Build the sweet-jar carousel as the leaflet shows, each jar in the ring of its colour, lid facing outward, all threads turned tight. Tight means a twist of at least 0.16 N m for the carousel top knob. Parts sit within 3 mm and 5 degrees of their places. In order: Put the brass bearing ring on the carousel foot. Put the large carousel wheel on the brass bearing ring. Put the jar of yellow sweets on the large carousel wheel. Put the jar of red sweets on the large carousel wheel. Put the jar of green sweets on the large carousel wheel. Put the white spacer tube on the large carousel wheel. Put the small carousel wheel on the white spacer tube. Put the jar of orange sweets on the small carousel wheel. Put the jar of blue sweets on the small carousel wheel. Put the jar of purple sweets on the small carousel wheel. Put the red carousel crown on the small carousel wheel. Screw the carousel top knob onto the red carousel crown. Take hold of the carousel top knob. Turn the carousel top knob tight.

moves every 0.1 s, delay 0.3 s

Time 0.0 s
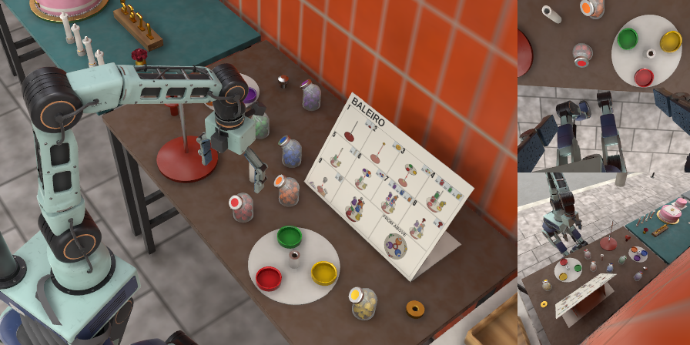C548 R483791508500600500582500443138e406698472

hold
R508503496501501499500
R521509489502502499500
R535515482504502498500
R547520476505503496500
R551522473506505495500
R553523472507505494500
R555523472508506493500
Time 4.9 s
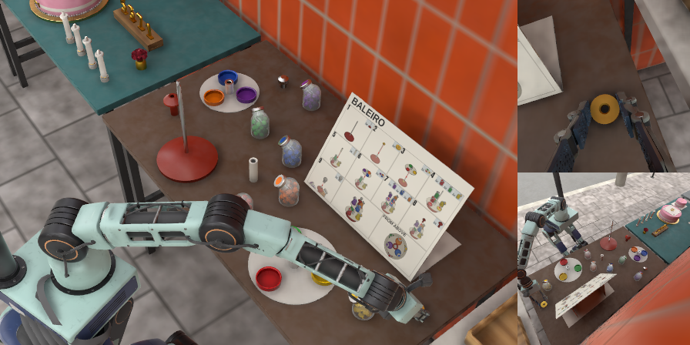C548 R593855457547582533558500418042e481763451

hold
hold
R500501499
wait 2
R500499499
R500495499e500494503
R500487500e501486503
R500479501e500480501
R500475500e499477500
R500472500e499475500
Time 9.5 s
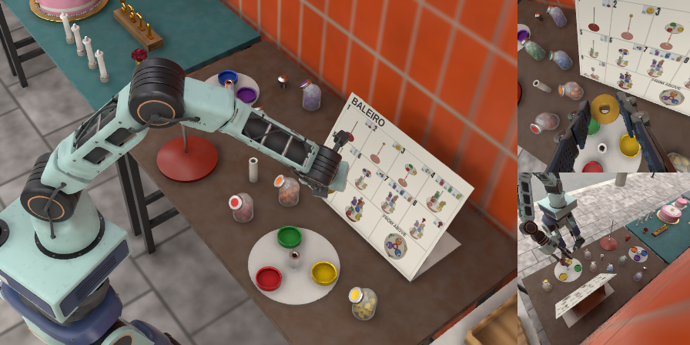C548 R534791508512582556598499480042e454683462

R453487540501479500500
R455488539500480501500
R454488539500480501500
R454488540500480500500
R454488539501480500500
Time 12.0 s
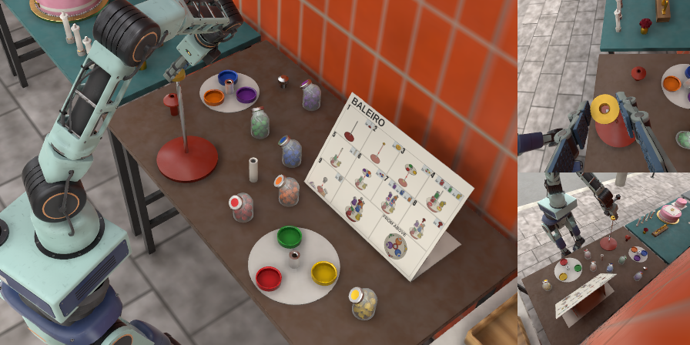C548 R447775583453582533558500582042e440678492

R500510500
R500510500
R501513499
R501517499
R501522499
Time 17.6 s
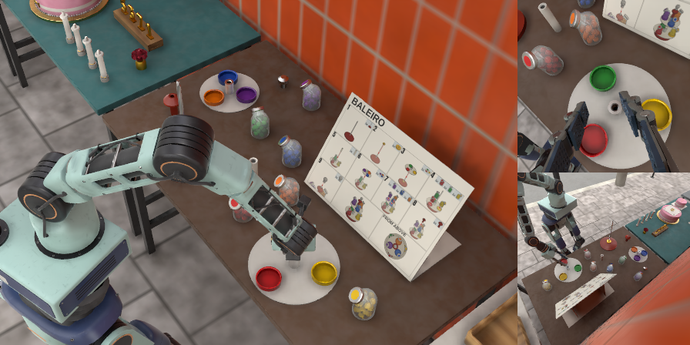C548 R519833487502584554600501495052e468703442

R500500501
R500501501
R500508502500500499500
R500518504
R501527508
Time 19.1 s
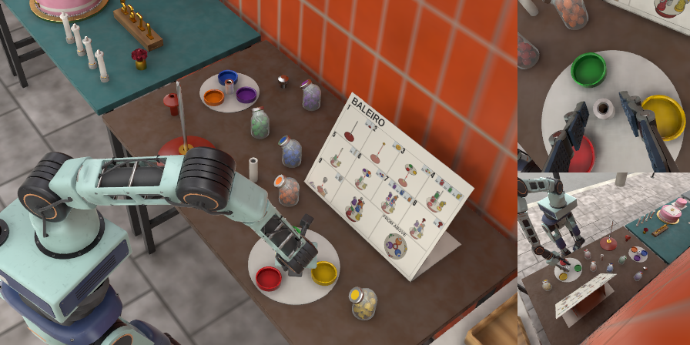C548 R521851491503584554600500494052e475717441

hold
hold
hold
hold
R500485500
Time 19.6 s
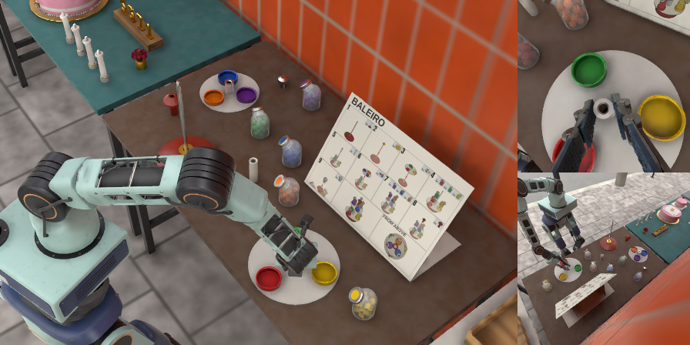C548 R521851491503584554600500494027e475717441

R500469501
R499460507
R495460514e486468515
R493456524e482464520
R491450532e478462524
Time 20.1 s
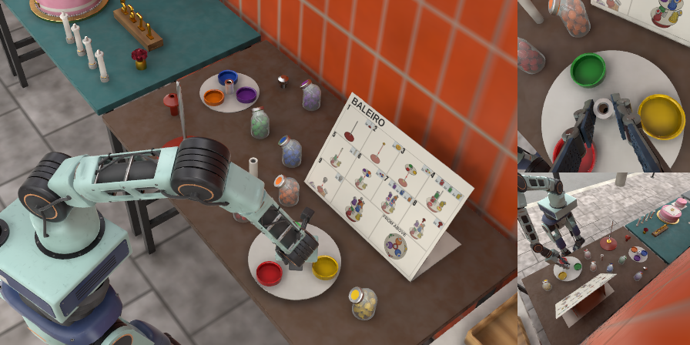C548 R520840492504584554600500494027e471708443

R489448536
R489447537
R489448537
R488449537
R489449537
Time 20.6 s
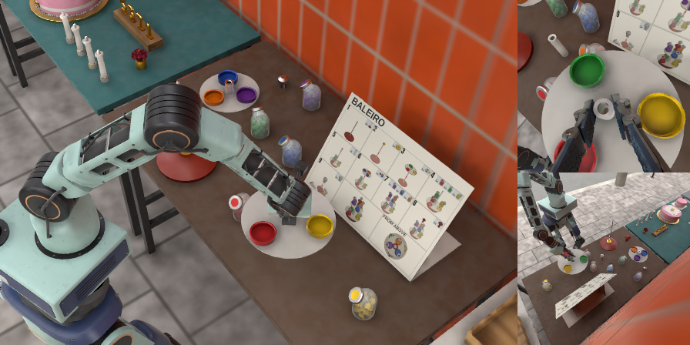C548 R516814509504584554600499493027e459688455

R488449538500501500500
R487451538500508500500
R484453538500516500500
R481454539500522500500
R478457539501525500500
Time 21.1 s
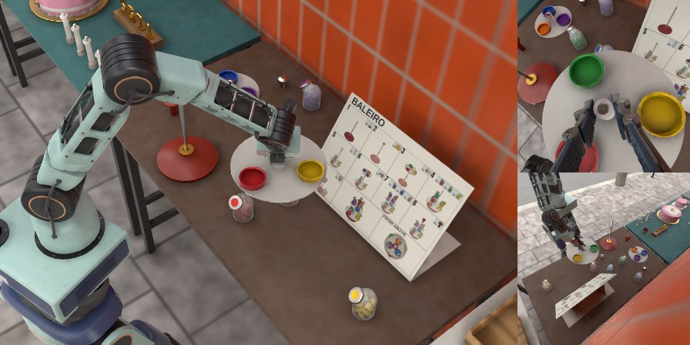C548 R509787530507585553599500488027e440673468

R478466534501524500500
R479474528501521500500
R481478525500519501500
R480482524500518501500
R478486523501518500500
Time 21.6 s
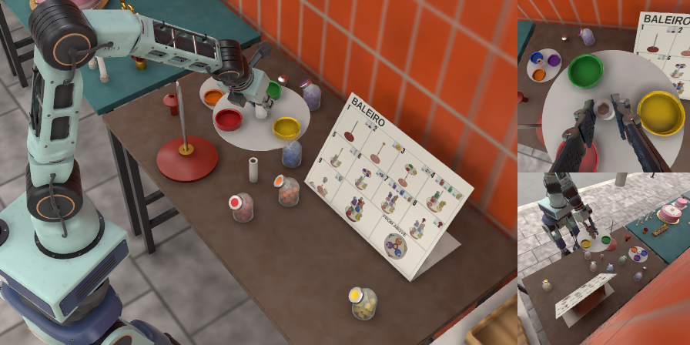C548 R499768548528584546587499450027e418665474

R477489521501517500500
R476490520501517500500
R473494520501518500500
R469498520501519501500
R467500521501521501500e497502520
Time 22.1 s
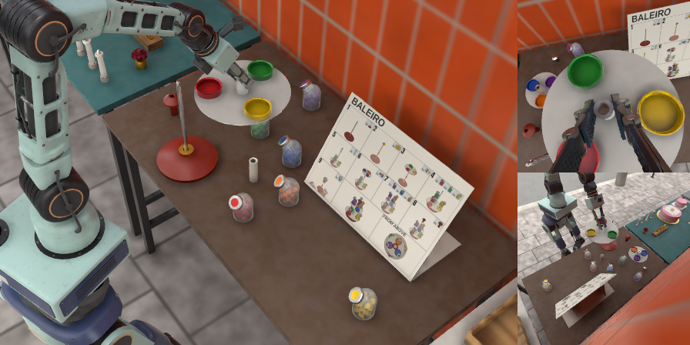C548 R487760560542584534565499424027e407663477

R460503523500524500500e498505529
R449508527500527500500
R445512529501527499500
R448514527501524500500
R459516521501518500500
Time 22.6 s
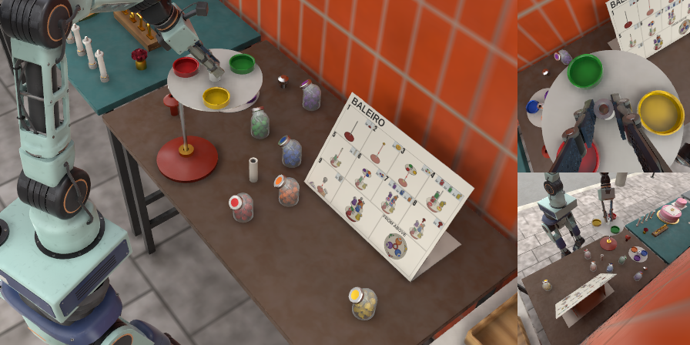C548 R468761572552584514528499404027e405664485

R472516514501510500500
R486511506501504501500
hold
hold
R500498499500500500500
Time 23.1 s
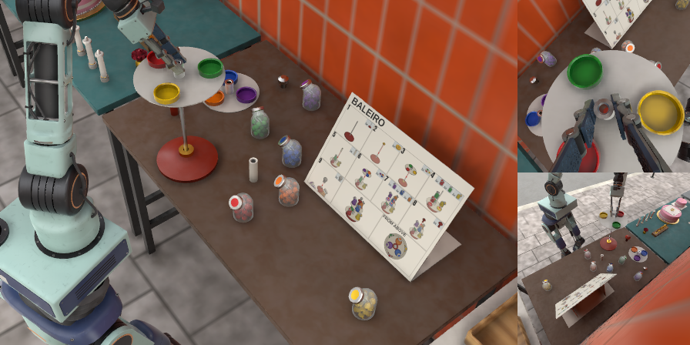C548 R446769584554584497495500400027e403672507

R499499500499501499500
R499502500499505500500
R499506499500509500500
R500508499500508500500
R500509499
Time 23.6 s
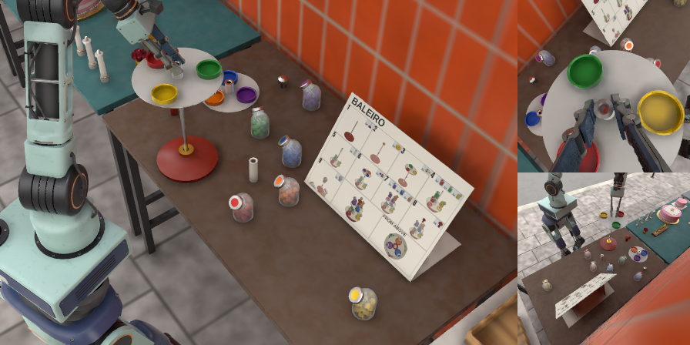C548 R446770584554584495493499400027e403672508

R500510500
R500510500
R499511500
R499513500
R499520499
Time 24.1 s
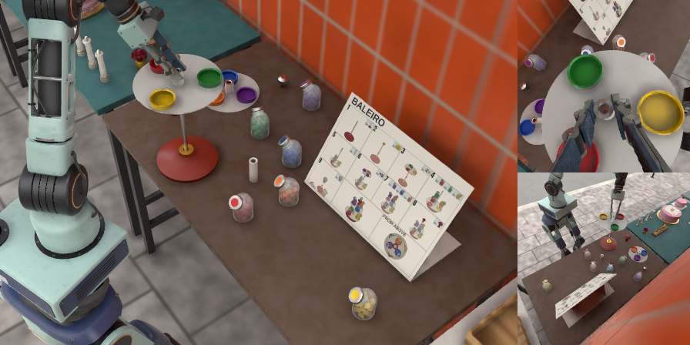C548 R446775584553584490484499401027e403675513

R500528498
R500535498
R500541498
R500546498
R500547498
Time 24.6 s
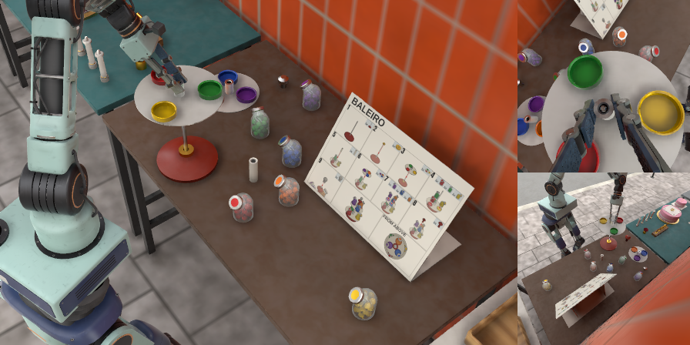C548 R446789584553584491484500401027e404679519

R500546498e503522523
R500546498e504524524
R500545497
R500545497
R500542497
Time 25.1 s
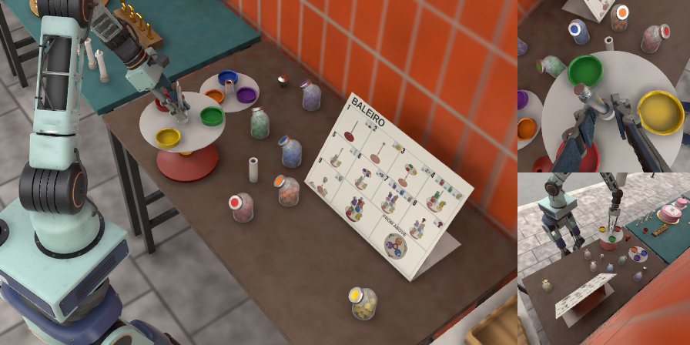C548 R446812585554584491485500401027e404688529

R500537497
R500527497
R500518497
R500509497
R500503497
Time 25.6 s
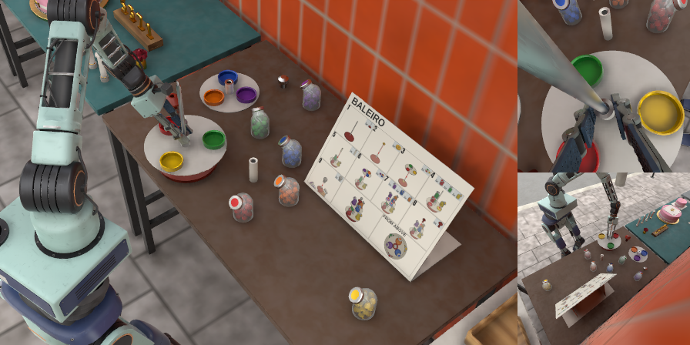C548 R446834585553584492485500401027e403702541

hold
hold
R500499500500500500500
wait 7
R500500500500500500515
hold
hold
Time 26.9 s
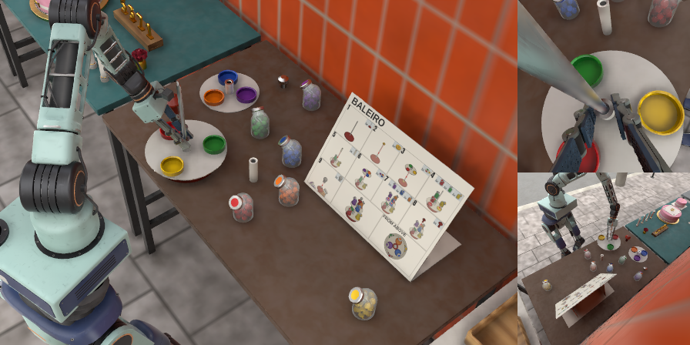C548 R446838585553584492485500401027e402705543

hold
R498499500
R489491500499501500500
R476482501
R464472504500500501500
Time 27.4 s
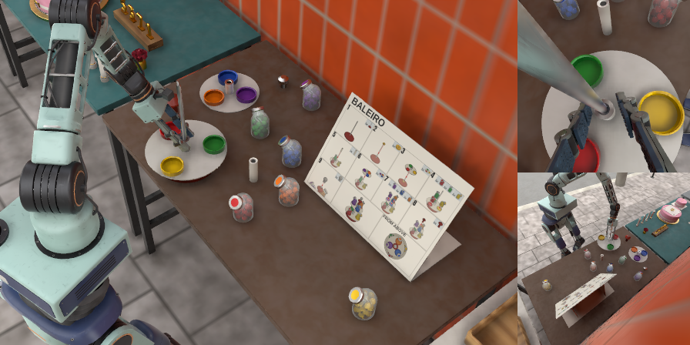C548 R446838585553584491485500401042e402705543

R458466506500500502500
R459466506500500504500
R467472504500499504500
R480479500500499503500
R491486495500500503500
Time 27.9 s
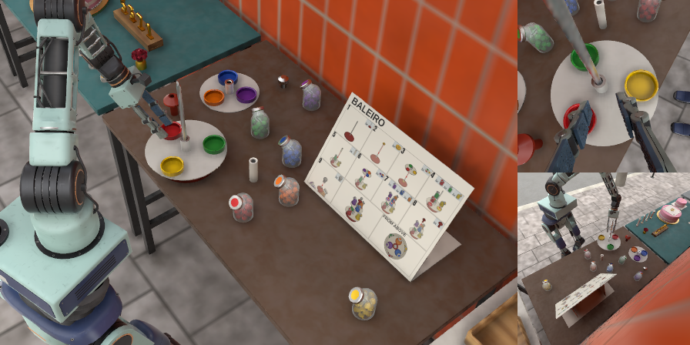C548 R429824587551585491484499401042e397698539

R507491485500500504500
R520493475500500505500
R532495466501499507500e526477474
R540497460501499508500e531477470
R543499458501499509500e531480469
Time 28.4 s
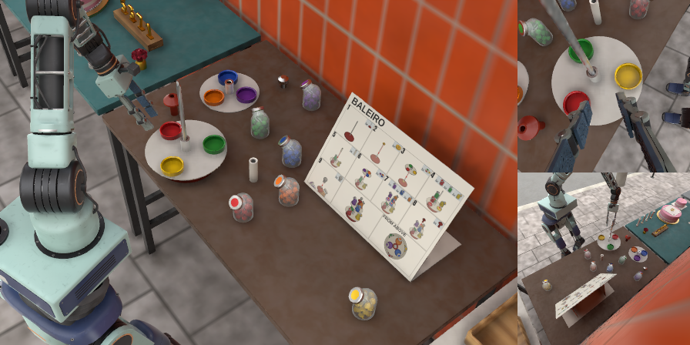C548 R424816583545589493486499401042e397689531

R545500457501499509500e532483469
R545500458501499509500
R545501459500499510538
R545502459500498510500
R546502459501498509500
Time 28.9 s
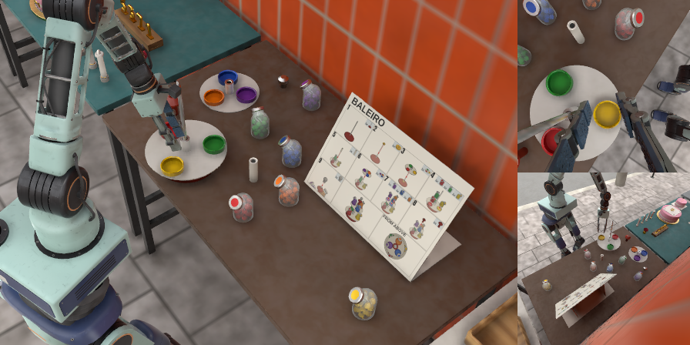C548 R449815558530595496488500401042e416676512

R545502460501499508500
R547502459500499508500
R547503460500498509500
R546503461501498508500e537511464
R546503460501499507500e534513465
